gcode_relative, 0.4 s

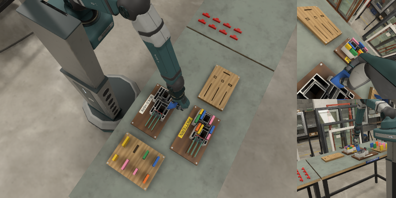R 8 -546 972, -3 33 -94, -1 -94 -33, 6, tips 15 34 124, 21 55 125, 4 55 125. Base. Camera -353 -582 1960, 29 16 -94, 53 -85 2

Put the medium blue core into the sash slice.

G91 G1 X3.9 Y-0.9 Z-0.9 A-3.2 B0.2 C0.1 S0.0
